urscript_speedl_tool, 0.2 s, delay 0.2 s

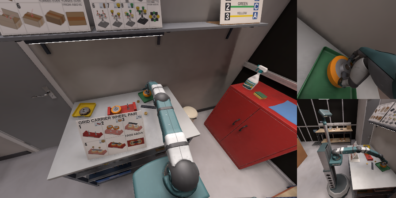R -12 731 864, -1 100 4, -16 -4 99, 18, tips 17 23 107, 18 68 108, 6 44 66. Base. Camera 792, 0 69 72, 100 0 0

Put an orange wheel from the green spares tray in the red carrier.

speedl(in_tool([0.000, 0.000, 0.000, 0.00, 0.00, 0.00]), a=5)
rq_move(248)
set_thumb([0.000, 0.000, 0.000])
set_index([0.000, 0.000, 0.000])
set_middle([0.000, 0.000, 0.000])
set_base([0.000, 0.000, 0.00])
